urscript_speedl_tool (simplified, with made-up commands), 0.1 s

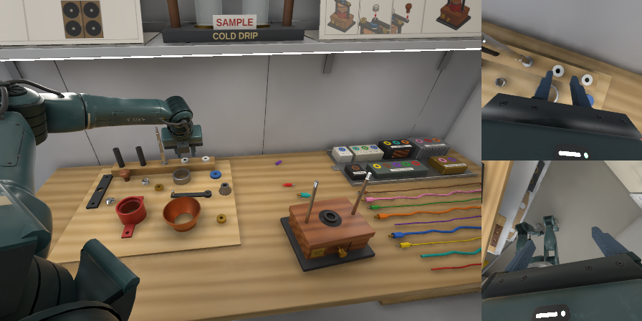R 394 178 -43, 0 100 0, 82 0 -57, 110. L -179 417 627, -10 89 45, 98 1 21, 35. Base. Head 35 35. Camera 1259, 0 58 82, 100 0 0

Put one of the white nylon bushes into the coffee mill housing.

right: speedl(in_tool([0.000, 0.000, 0.000, 0.00, 0.00, 0.00]), a=5)
right: rq_move(0)
left: speedl(in_tool([0.038, -0.023, 0.021, 0.00, 0.00, 0.00]), a=5)
left: rq_move(174)
set_base([0.000, 0.000, 0.00])
set_head([0.00, 0.00])
